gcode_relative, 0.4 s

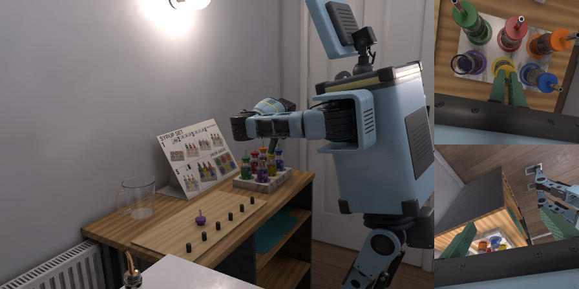R 312 -394 1095, 2 25 -97, -100 8 0, 110. L 444 -17 1017, 33 4 -94, 13 -99 1, 8. Base. Camera -428 1278 1470, 66 -71 -26, -74 -67 -5

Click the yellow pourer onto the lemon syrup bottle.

T2 G91 G1 X-0.2 Y-0.3 Z-9.5 A0.0 B0.0 C0.0 S0.0
